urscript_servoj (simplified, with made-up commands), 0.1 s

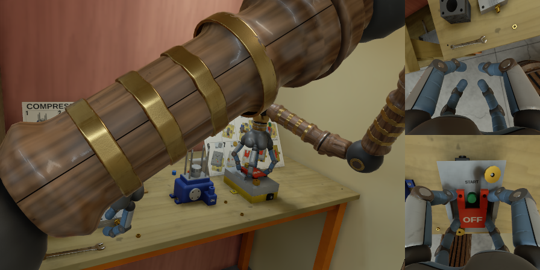R joints 57 29 -60 93 25 -107 155, 644 -387 97, -1 -1 -100, -85 -53 1, 91, tips 0 -57 178, 53 3 178, 3 54 178, -53 -2 178. L joints 87 63 -119 131 -152 79 -19, 531 347 164, 40 9 -91, 27 -96 2, 43, tips 0 31 178, 31 0 179, 0 -31 179, -31 0 179. Torso joints 618. Camera -85 634 601, 69 -66 -29, -66 -74 11
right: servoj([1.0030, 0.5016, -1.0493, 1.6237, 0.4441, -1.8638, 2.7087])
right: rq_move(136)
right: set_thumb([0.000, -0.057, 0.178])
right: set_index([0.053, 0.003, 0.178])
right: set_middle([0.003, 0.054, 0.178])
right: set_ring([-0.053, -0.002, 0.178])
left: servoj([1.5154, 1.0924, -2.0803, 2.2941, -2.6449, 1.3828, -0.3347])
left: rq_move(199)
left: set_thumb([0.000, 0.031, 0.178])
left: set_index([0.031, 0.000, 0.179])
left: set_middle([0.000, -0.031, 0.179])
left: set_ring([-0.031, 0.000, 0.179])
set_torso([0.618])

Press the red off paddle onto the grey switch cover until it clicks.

right: servoj([1.0031, 0.4969, -1.0496, 1.6134, 0.4390, -1.8518, 2.7028])
right: rq_move(155)
right: set_thumb([0.000, -0.046, 0.175])
right: set_index([0.042, -0.010, 0.175])
right: set_middle([-0.009, 0.040, 0.174])
right: set_ring([-0.042, 0.009, 0.175])
left: set_thumb([0.000, 0.031, 0.179])
left: set_index([0.032, 0.000, 0.179])
left: set_middle([0.000, -0.032, 0.179])
